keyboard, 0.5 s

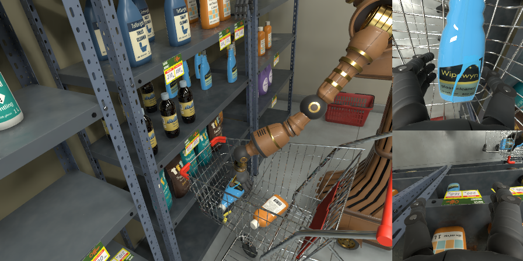R 229 241 1481, 0 100 0, -53 0 -85, 126, tips 0 -75 145, 23 74 147, 0 74 147, -23 74 147. L 79 945 957, -13 98 13, -81 -18 56, 92, tips 0 56 145, 23 -53 147, 0 -53 147, -23 -52 146. Camera 1547, -7 52 85, 99 13 0

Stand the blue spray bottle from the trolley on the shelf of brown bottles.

L> x23 thumb 0 -14 1 index 0 10 0 middle 0 9 0 ring 0 9 0
